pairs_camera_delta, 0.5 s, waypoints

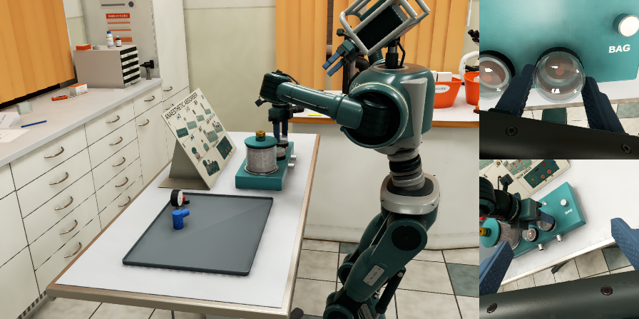R 345 -350 1804, -71 67 21, 33 5 94, 110. L 158 -86 1775, 5 94 34, 53 -31 79, 54. Base. Camera 659, -4 -93 -35

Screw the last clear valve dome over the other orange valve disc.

L: position x=+1 y=+12 z=+5 rotation rx=+0.4 ry=-0.1 rz=+0.3 grip=-10 | base forward=+0 left=+0 turn_left=+0.0
